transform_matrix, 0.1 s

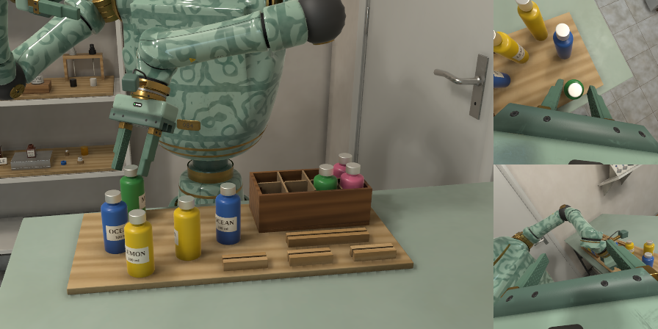R 413 -86 1226, -2 98 -18, 98 -2 -19, 110. L 545 43 965, 47 -11 -88, -22 -97 0, 46. Base. Camera 1441 506 1370, -89 -25 -38, -27 96 1
right matrix: 0.194 0.981 -0.018 0.413 0.177 -0.017 0.984 -0.086 0.965 -0.194 -0.176 1.226; gripper: 0.110
left matrix: 0.853 -0.224 0.471 0.545 -0.197 -0.975 -0.106 0.043 0.483 -0.003 -0.876 0.965; gripper: 0.046
base: 0.000 0.000 0.000

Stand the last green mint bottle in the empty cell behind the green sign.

right matrix: 0.193 0.981 -0.018 0.413 0.177 -0.017 0.984 -0.086 0.965 -0.194 -0.176 1.226
left matrix: 0.853 -0.224 0.471 0.546 -0.197 -0.975 -0.106 0.043 0.483 -0.002 -0.876 0.964; gripper: 0.020
